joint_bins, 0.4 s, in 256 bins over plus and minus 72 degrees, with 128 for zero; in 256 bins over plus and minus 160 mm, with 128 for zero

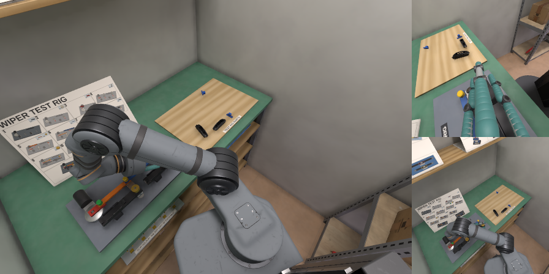R joints -12 -53 52 101 -65 100 105, 439 127 98, 22 -85 -47, -80 -43 41, 42. Torso joints 745. Camera 10 143 731, 57 -21 -79, -35 -94 0

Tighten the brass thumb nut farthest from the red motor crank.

127 129 121 131 127 131 119 83 128
